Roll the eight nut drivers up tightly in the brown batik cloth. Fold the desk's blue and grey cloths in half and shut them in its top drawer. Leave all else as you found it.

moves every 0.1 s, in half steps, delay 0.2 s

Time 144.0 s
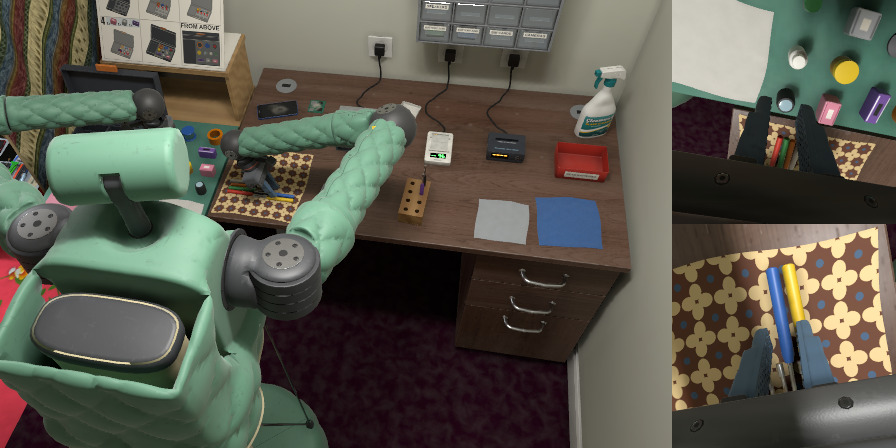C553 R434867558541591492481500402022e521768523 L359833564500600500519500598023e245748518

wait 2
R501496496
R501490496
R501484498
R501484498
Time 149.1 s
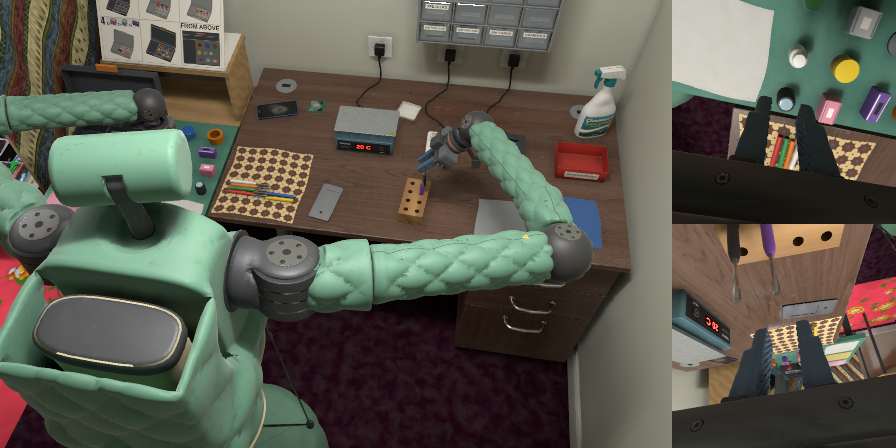C553 R545831548435575512482500402022e597755419 L359832564500600500519500598023e245748517

R539512492502500514500
R533514493504500515500
R522518494503500512500
R511524496501500508500
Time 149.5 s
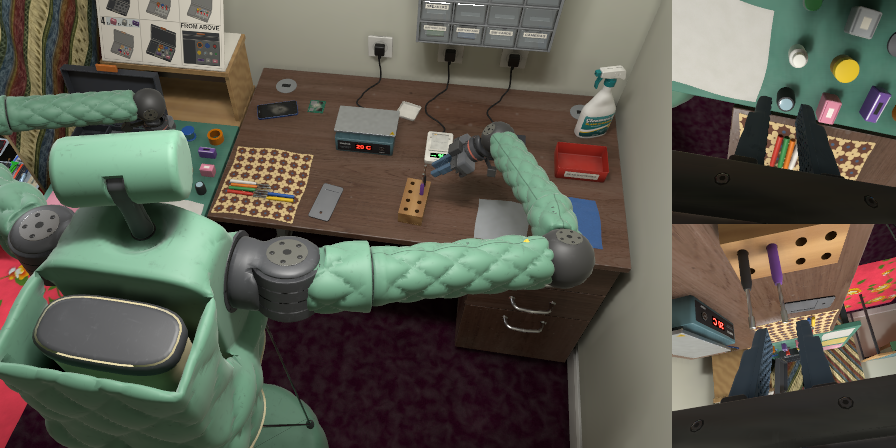C553 R554835546427567513482500402022e597757418 L359832564500600500519500598023e245749517

R500530497501500506500
R493532500502500504500
R488534499502500504500
R487536500501500506500
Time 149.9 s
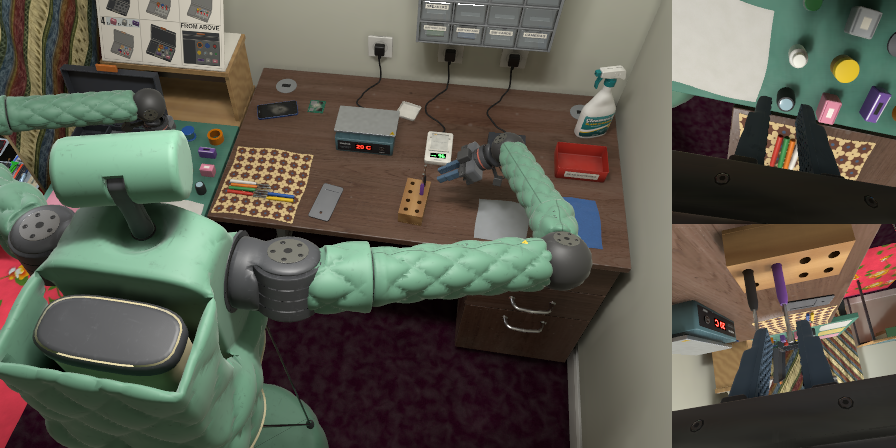C553 R557841546423562514482499402022e597760420 L359832564500600500519500598023e245749517

R487534500501500506500
R486530502501500506500
R484524501502500504500e493514525
R484516501
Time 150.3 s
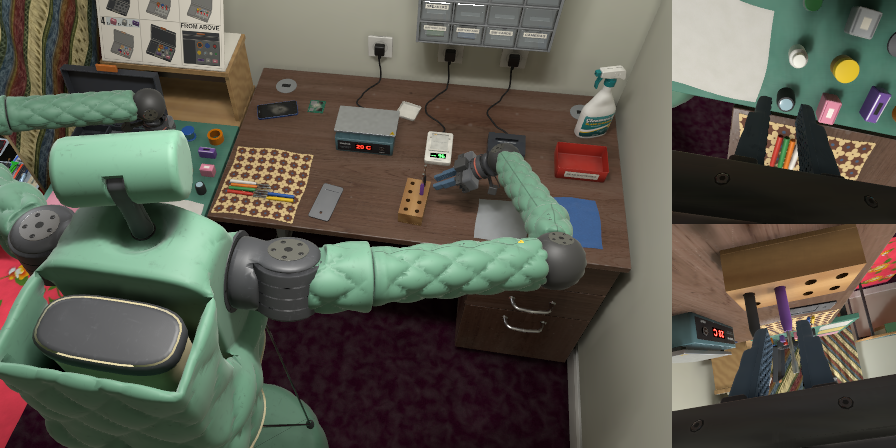C553 R554849546420558514482499402022e596765423 L360832564500600500519500598023e245749517

R483510502
R480510500
R480506503
R480504503
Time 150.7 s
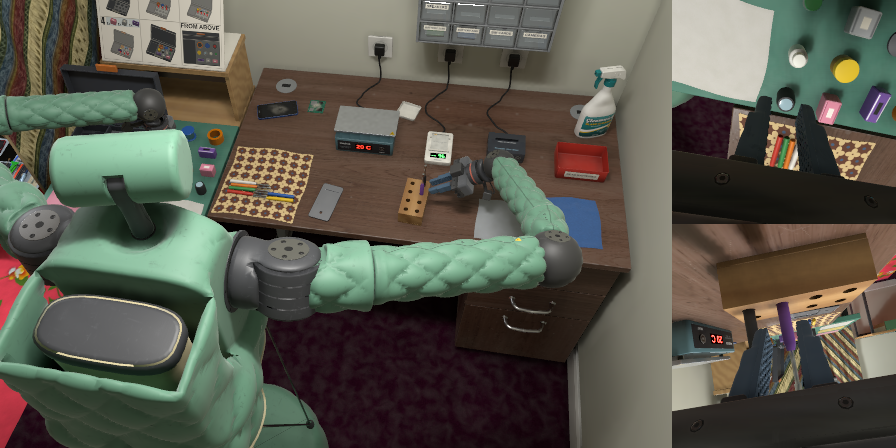C553 R551854546419557515482500402022e595766424 L359832564500600500519500598023e245749517

R482504501
R482506501
R484504501
hold
